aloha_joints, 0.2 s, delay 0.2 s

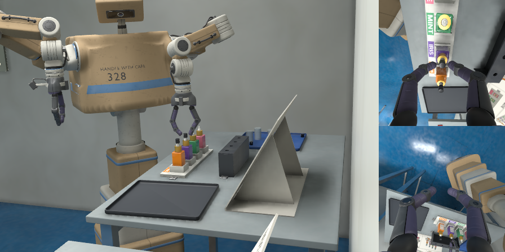R joints 140 54 -122 139 -76 25 14, 269 -327 1071, 0 0 -100, -92 40 0, 23, tips 0 -20 146, 0 20 146. L joints 108 7 -109 100 -71 14 52, 362 98 984, 0 0 -100, 65 76 0, 24, tips 0 21 146, 0 -19 147. Torso joints 556. Base. Camera 1822 -567 1357, -88 41 -21, 43 90 -5
[1.879, 0.126, -1.899, 1.742, -1.231, 0.236, 0.904, 0.19, 0.000, 0.021, 0.146, 0.000, -0.019, 0.147, 2.447, 0.943, -2.135, 2.431, -1.318, 0.436, 0.246, 0.18, 0.000, -0.020, 0.146, 0.000, 0.020, 0.146, 0.556, 0.000, 0.000, 0.000]

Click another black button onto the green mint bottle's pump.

[1.951, 0.366, -1.907, 2.000, -1.243, 0.225, 0.909, 0.20, 0.000, 0.021, 0.146, 0.000, -0.020, 0.147, 2.446, 0.940, -2.134, 2.432, -1.316, 0.436, 0.250, 0.18, 0.000, -0.020, 0.146, 0.000, 0.020, 0.146, 0.556, 0.000, 0.000, 0.000]
